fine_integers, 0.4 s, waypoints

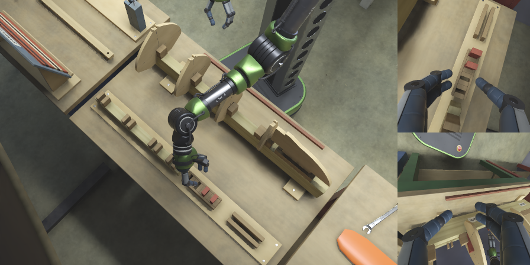R 228 -71 143, 29 50 -81, -48 81 33, 41, tips 0 -29 145, 12 29 147, -12 29 146. L 625 400 134, -16 42 -89, 86 50 9, 42, tips 0 30 146, 12 -29 147, -12 -29 146. Base. Camera 783 665 1424, -18 -29 -94, -84 54 -1
22762,-7053,14254,-5768,25913,6263,4094,0,-2942,14492,1152,2857,14658,-1151,2867,14642,62516,40010,13353,-13492,-24040,-4218,4215,0,3037,14563,1152,-2894,14677,-1152,-2882,14628,0,0,0

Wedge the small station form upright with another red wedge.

22769,-7041,14253,-5765,25915,6270,4114,0,-2914,14490,1151,2877,14657,-1152,2849,14639,62888,44068,11511,-13930,-24258,-4393,4234,0,3015,14559,1151,-2887,14683,-1152,-2890,14622,5,0,4
